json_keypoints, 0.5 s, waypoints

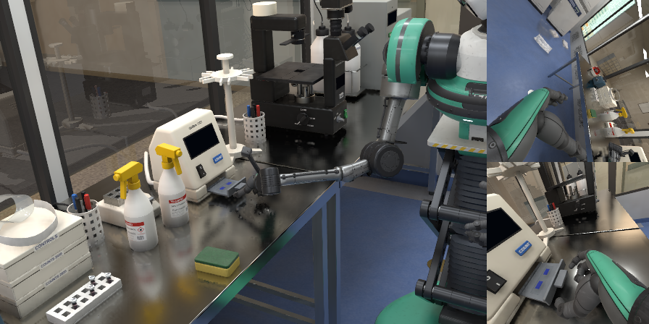R 309 -615 31, -1 -80 -61, -100 1 1, 43, tips 15 7 119, 15 87 120, 6 44 74, -10 40 66, -21 39 60. L 501 75 221, -5 -99 -13, -93 -1 37, 96, tips 15 12 123, 21 -106 124, 4 -106 125, -13 -107 122, -28 -104 102. Camera 1524 229 764, -76 -52 -40, -54 84 -8
{"right": {"points": [310.8, -519.4, 103.4, 340.8, -615.2, 30.5, 277.5, -614.4, 30.9], "thumb": [15.5, 7.3, 119.5], "index": [14.9, 87.2, 120.2], "middle": [6.4, 44.0, 74.0], "ring": [-9.6, 39.8, 66.3], "little": [-21.0, 38.9, 59.7]}, "left": {"points": [506.5, 194.3, 236.1, 447.2, 75.1, 242.3, 554.8, 75.8, 198.8], "thumb": [15.1, 12.0, 123.1], "index": [21.1, -105.6, 124.2], "middle": [4.0, -106.2, 125.3], "ring": [-12.6, -106.9, 121.5], "little": [-28.1, -104.4, 102.2]}}

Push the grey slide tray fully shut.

{"right": {"points": [310.1, -555.5, 103.5, 340.3, -651.3, 30.5, 276.6, -650.5, 30.9], "thumb": [15.4, 7.2, 119.5], "middle": [6.4, 44.0, 74.1], "ring": [-9.6, 39.9, 66.4], "little": [-20.8, 38.8, 59.7]}, "left": {"points": [506.4, 194.7, 235.4, 447.1, 75.6, 242.0, 554.7, 76.0, 198.6]}}
